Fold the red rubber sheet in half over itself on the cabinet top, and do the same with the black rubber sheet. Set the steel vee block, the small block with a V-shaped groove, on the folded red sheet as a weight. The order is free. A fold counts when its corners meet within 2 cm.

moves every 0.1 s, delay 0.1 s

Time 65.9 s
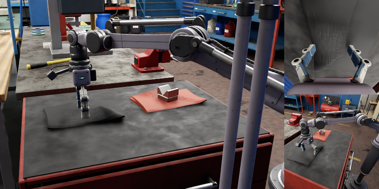C520 R457597472502600493469507595096

R500501500
R500503500
R500504500
R500505500
R500505500
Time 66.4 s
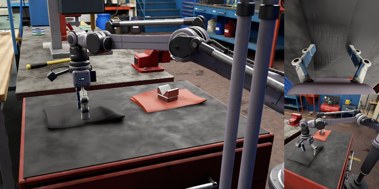C520 R457598472502600493469507595096

R500505500
R500505500
R500499500
hold
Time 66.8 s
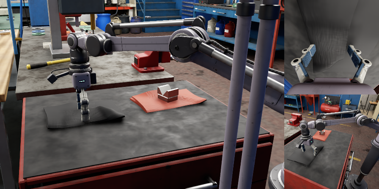C520 R457599472502600494469506595097

hold
hold
hold
hold
R501500497
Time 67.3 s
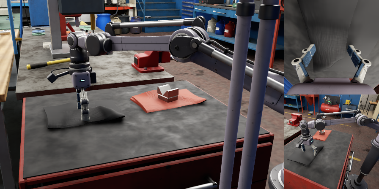C520 R457599472502600494469507595097

R502499493
R502495492
R502490493
R502487493
